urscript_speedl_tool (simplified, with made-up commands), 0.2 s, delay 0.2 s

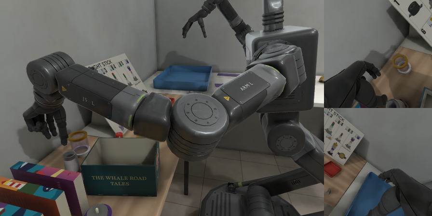R 182 81 1212, 0 100 0, -96 0 29, 96, tips 15 -12 123, 21 106 124, 4 106 125, -13 107 122, -28 104 102. L -298 282 481, 0 100 0, 80 0 -60, 52, tips 15 -14 124, 23 -80 125, 6 -81 125, -10 -40 66, -22 -39 60. Base. Camera 415, -1 39 92, 100 3 0

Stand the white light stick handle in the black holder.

right: speedl(in_tool([0.000, 0.000, 0.000, 0.00, 0.00, 0.00]), a=5)
right: rq_move(0)
right: set_thumb([0.000, 0.000, 0.000])
right: set_index([0.000, 0.000, 0.000])
right: set_middle([0.000, 0.000, 0.000])
right: set_ring([0.000, 0.000, 0.000])
right: set_little([0.000, 0.000, 0.000])
left: speedl(in_tool([0.000, 0.034, -0.012, 0.00, 0.00, 0.35]), a=5)
left: rq_move(117)
left: set_thumb([0.000, 0.000, 0.000])
left: set_index([0.000, 0.000, 0.000])
left: set_middle([0.000, 0.000, 0.000])
left: set_ring([0.000, 0.000, 0.000])
left: set_little([0.000, 0.000, 0.000])
set_base([0.000, 0.000, 0.00])
